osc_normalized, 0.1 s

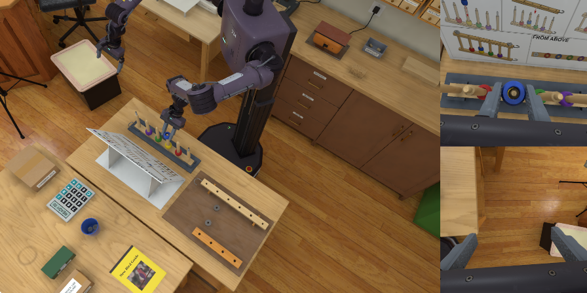R 633 -284 1111, 34 -3 -94, 57 -79 23, 110. L 479 138 1003, 44 29 -85, 54 -84 0, 34. Base. Camera 641 887 2326, -25 -40 -88, -92 38 9

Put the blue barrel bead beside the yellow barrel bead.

[0.000, 0.000, 0.000, 0.000, 0.000, 0.000, -1.00, 0.001, 0.002, -0.097, 0.000, 0.000, 0.000, 1.00, 0.000, 0.000, 0.000]
